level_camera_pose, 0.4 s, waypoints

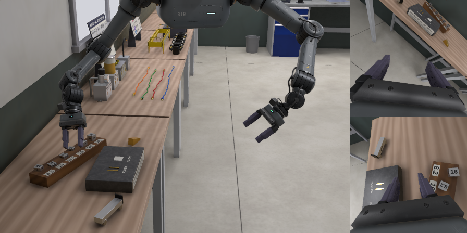R -401 724 1525, 8 74 -67, -99 13 3, 48. L 314 703 1605, -79 60 -13, -35 -27 90, 94. Base. Camera 871, 0 37 93, 100 0 0
R400681631508574433401513503048 L578676651421560487465473590094 B500500500

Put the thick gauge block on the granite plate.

R367693629489577437402501518048
